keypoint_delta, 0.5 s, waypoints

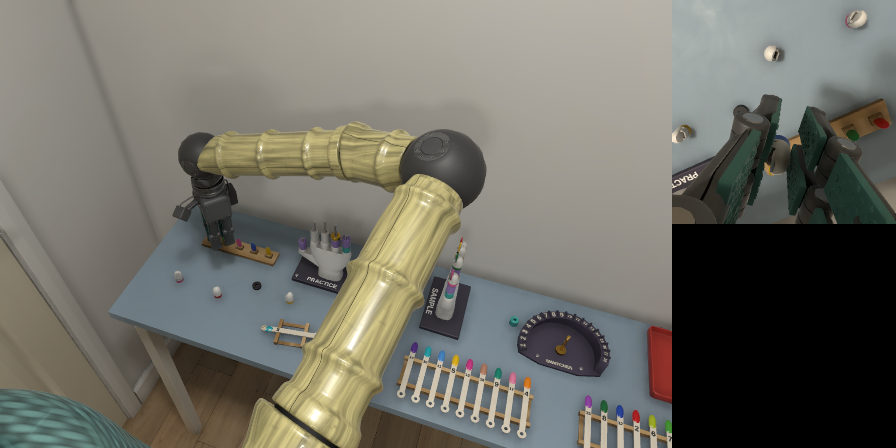R -250 881 770, -1 100 1, -47 -1 88, 17. Base. Camera 1824, 0 74 68, 100 0 0

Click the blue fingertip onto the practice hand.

R628486534479500503523501495 B500500500
